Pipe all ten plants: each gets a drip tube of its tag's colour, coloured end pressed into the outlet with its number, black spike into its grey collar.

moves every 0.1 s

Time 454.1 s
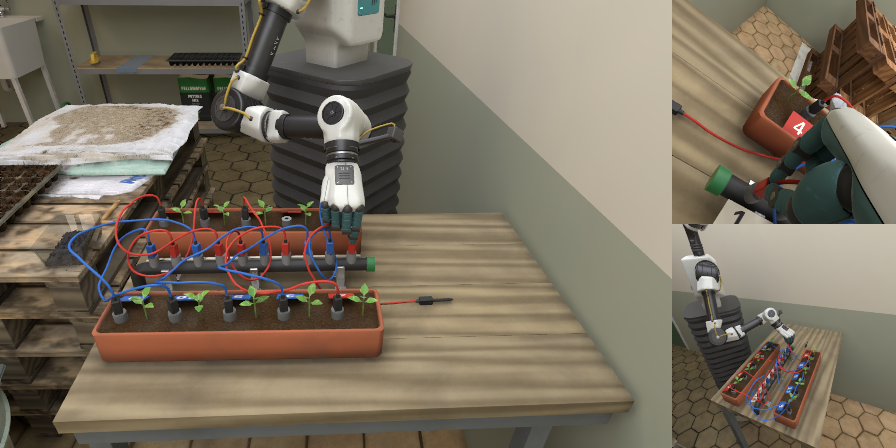C533 R510622424501600497502497400000t517538624i518552625m506545563r490542557l478542551e448588501

R500516504t499504499i500499499m500499505r500499502l501498503
R499514503502500501500t498495500i498509500m500499506r500500505l500499505
R499510503t499492501i498512501m500499509r500499504l501498506
R499505501501500500500t499490501i498513501
R500498501i497514503m500500505r500500502
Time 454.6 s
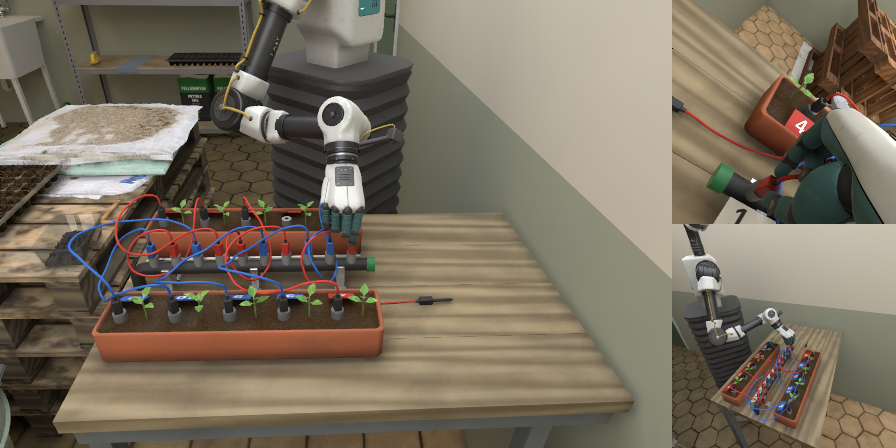C533 R509623424501600498503498400008t515530624i515562625m506543573r490541562l479539558e448588501

R501488500499500500500t500498500i498511501m500500503r500500502l500500502
R503478500t500501500i500501500m500500503
R504472499499501499500i500497500m500500501r500500502
R506469498499501497500m500500499r500500502
R512473494500501495500i500497500
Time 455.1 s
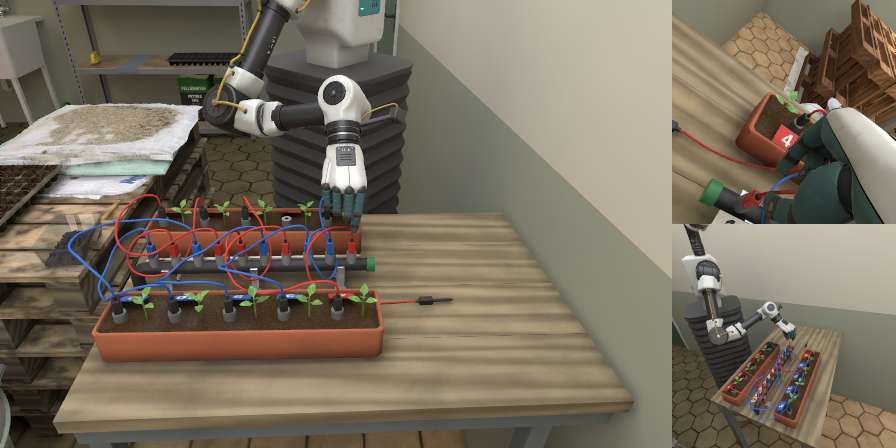C533 R511611423504600496501496400009t515530624i515565626m507543575r490541565l479540560e445584496

R519479489502500492500r500499501
R527487483503499488500r500499501
R533495479503498485500
R537502478503498484500
R538507478503498483500
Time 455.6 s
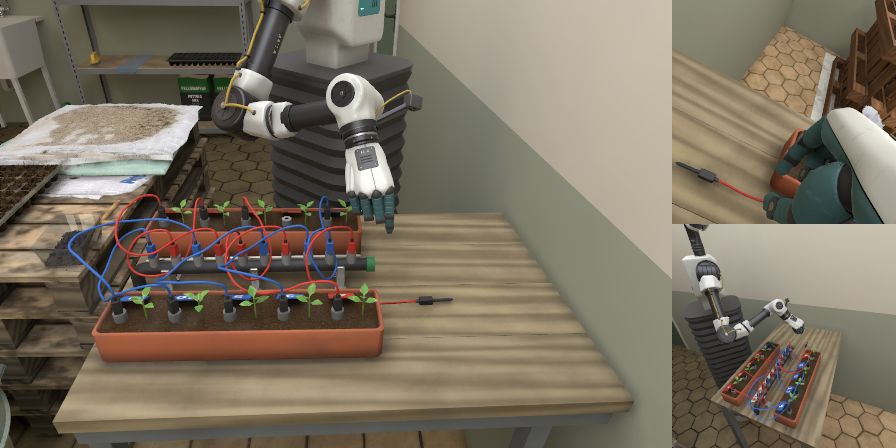C533 R527608413527596502503501400009t515530624i515564625m507543574r490540566l479540560e452584488

R535515480503498483500
R528524483503498484500
R519533489503499486500
R511539493503500488500
R505543497503501491500
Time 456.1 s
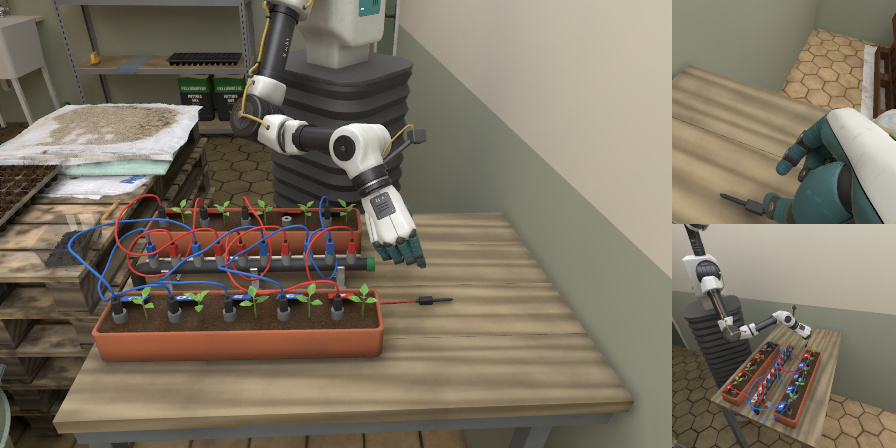C533 R539623407550586509506507400009t515530624i515564625m507543574r490540566l479540560e461588489

R502542499502501494500
R500535501501500497500
R500527502501500498500
R500518501
R500511501
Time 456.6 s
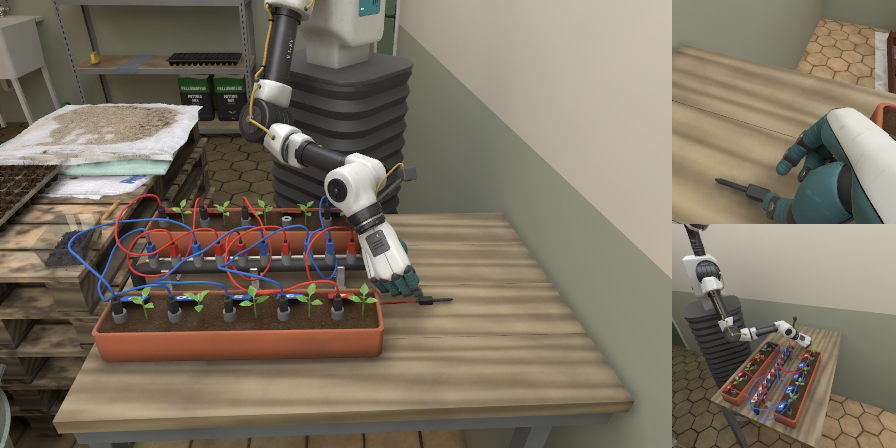C533 R540638406554583511506508401009t515530624i515564625m507543574r490540566l479540560e465591492

R500505501
Rl500499500
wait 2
R500500501
R500500501
hold
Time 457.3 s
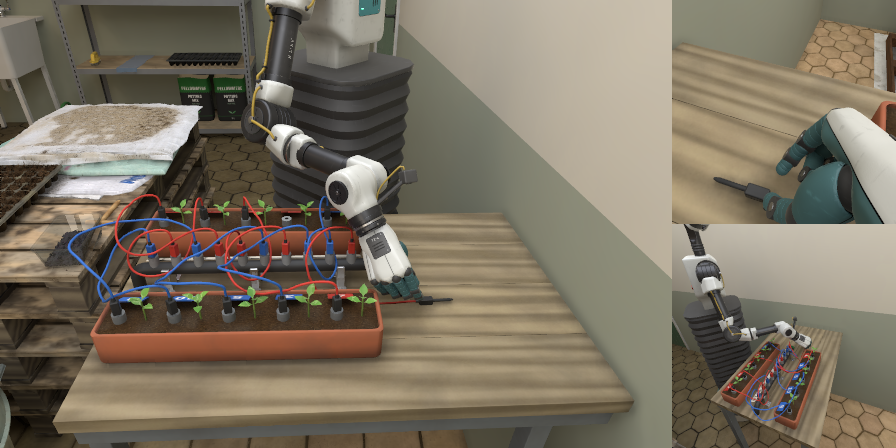C533 R540639406553584510506508401009t515530624i515564625m507543574r490540566l479539560e466591493

R501502502
R503505502
R505509503501500498500
R507513504501500497500
R507514504l500501500
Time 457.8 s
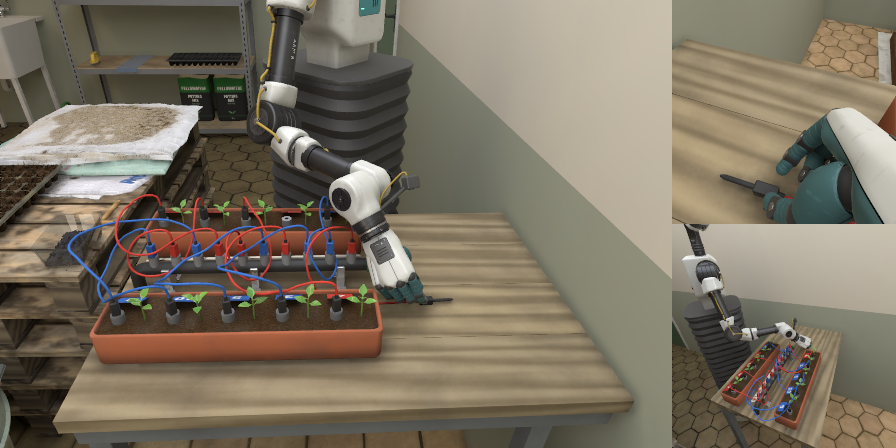C533 R542642407555583511507508401009t515530624i515564625m507543574r490540566l479539560e469592494

R506514504
R504510503501500498500
R504504501
R502502501
hold
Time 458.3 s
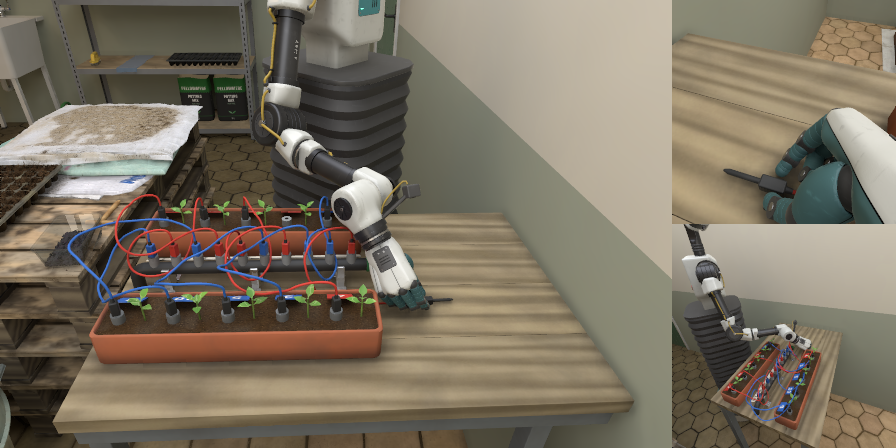C533 R544646407556582511507508401008t515530624i515562625m507543574r490540566l479540560e472593494

Rl500499500
hold
Rt500502500i500500501
Rt500505500i500497500
Ri500496500
Rt500504500i501495500
Rt500504500
